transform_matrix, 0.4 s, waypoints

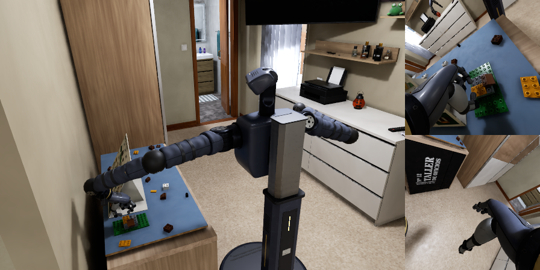R 388 -333 934, 0 0 -100, 86 50 0, 96, tips 15 -12 123, 21 106 124, 4 106 125, -13 107 122, -28 104 102. L 136 694 833, 2 0 -100, -19 98 0, 12, tips 15 -28 107, 17 -65 108, 6 -44 64, -10 -42 57, -22 -41 52. Base. Camera -981 694 1681, 86 -31 -40, -36 -93 -5
right matrix: -0.502 0.865 0.000 0.388 0.865 0.502 0.003 -0.333 0.003 0.001 -1.000 0.934; gripper: 0.096; thumb: 0.015 -0.012 0.123; index: 0.021 0.106 0.124; middle: 0.004 0.106 0.125; ring: -0.013 0.107 0.122; little: -0.028 0.104 0.102
left matrix: -0.982 -0.187 0.022 0.136 -0.187 0.982 0.000 0.694 -0.021 -0.004 -1.000 0.833; gripper: 0.012; thumb: 0.015 -0.028 0.107; index: 0.017 -0.065 0.108; middle: 0.006 -0.044 0.064; ring: -0.010 -0.042 0.057; little: -0.022 -0.041 0.052
base: 0.000 0.000 0.000

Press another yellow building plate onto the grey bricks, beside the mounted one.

right matrix: -0.502 0.865 0.000 0.388 0.865 0.502 0.003 -0.333 0.002 0.002 -1.000 0.934
left matrix: -0.676 -0.737 0.007 0.059 -0.737 0.676 -0.003 0.705 -0.002 -0.007 -1.000 0.842; thumb: 0.017 -0.028 0.107; middle: 0.006 -0.043 0.074; ring: -0.010 -0.040 0.062; little: -0.021 -0.039 0.058
